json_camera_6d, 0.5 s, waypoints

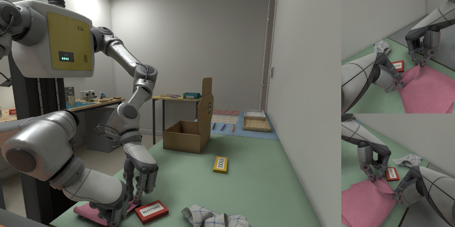R -129 239 455, 1 90 43, 100 2 -6, 0, tips 17 42 133, 18 57 134, 7 48 68, -11 46 60. L -98 226 537, -16 99 -2, -80 -12 59, 0, tips 16 -38 135, 18 -59 136, 7 -47 81, -11 -43 72. Base. Camera 344, 0 -98 -19
{"right": {"position": [-0.129, 0.239, 0.455], "rotation": [0.057, -0.435, 0.899, 0.998, 0.016, -0.056], "gripper": 0.000, "thumb": [0.017, 0.042, 0.133], "index": [0.018, 0.057, 0.134], "middle": [0.007, 0.048, 0.068], "ring": [-0.011, 0.046, 0.060]}, "left": {"position": [-0.098, 0.226, 0.537], "rotation": [-0.581, -0.111, -0.806, -0.798, -0.119, 0.591], "gripper": 0.000, "thumb": [0.016, -0.038, 0.135], "index": [0.018, -0.059, 0.136], "middle": [0.007, -0.047, 0.081], "ring": [-0.011, -0.043, 0.072]}, "base": [0.000, 0.000, 0.000]}

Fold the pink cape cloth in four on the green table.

{"right": {"position": [-0.129, 0.240, 0.455], "rotation": [0.057, -0.435, 0.899, 0.998, 0.015, -0.056], "gripper": 0.000, "thumb": [0.022, 0.081, 0.110], "index": [0.026, 0.020, 0.111], "middle": [0.007, 0.048, 0.068], "ring": [-0.011, 0.046, 0.061]}, "left": {"position": [-0.096, 0.230, 0.536], "rotation": [-0.581, -0.109, -0.807, -0.798, -0.117, 0.590], "gripper": 0.000, "thumb": [0.017, -0.046, 0.132], "index": [0.019, -0.048, 0.133], "middle": [0.007, -0.047, 0.081], "ring": [-0.011, -0.043, 0.072]}, "base": [0.000, 0.000, 0.000]}
